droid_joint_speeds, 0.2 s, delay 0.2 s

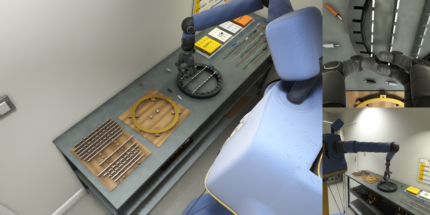R joints 98 58 -120 105 -67 -3 -43, 694 -448 72, 0 0 -100, -100 4 0, 3, tips 0 -14 159, 15 12 160, -15 12 161. Torso joints 775. Camera 45 555 1233, 40 -47 -79, -76 -65 0

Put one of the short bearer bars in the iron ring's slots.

[-0.03, -0.26, 0.07, 0.22, -0.04, -0.07, 0.47, 0.98, 0.000, 0.000, 0.000, 0.000, 0.000, 0.000, 0.000, 0.000, 0.000, -0.017]
